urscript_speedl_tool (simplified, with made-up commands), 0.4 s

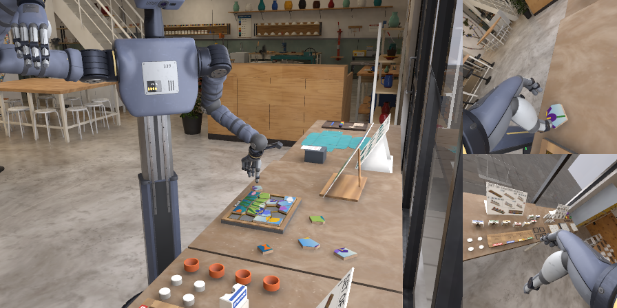R -447 57 958, 0 100 0, 35 0 -94, 96, tips 15 -12 123, 21 106 124, 4 106 125, -13 107 122, -28 104 102. L 97 638 1705, 0 100 -1, 27 0 -96, 68, tips 15 -6 124, 23 -88 125, 6 -88 126, -9 -40 66, -22 -39 60. Camera 696, 0 29 96, 100 1 0

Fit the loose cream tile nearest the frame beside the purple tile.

right: speedl(in_tool([0.000, 0.000, 0.000, 0.00, 0.00, 0.00]), a=5)
right: rq_move(0)
right: set_thumb([0.000, 0.000, 0.000])
right: set_index([0.000, 0.000, 0.000])
right: set_middle([0.000, 0.000, 0.000])
right: set_ring([0.000, 0.000, 0.000])
right: set_little([0.000, 0.000, 0.000])
left: speedl(in_tool([-0.003, 0.043, 0.045, -0.01, 0.00, -0.63]), a=5)
left: rq_move(75)
left: set_thumb([0.000, 0.000, 0.000])
left: set_index([0.000, 0.000, 0.000])
left: set_middle([0.000, 0.000, 0.000])
left: set_ring([0.000, 0.000, 0.000])
left: set_little([0.000, 0.000, 0.000])
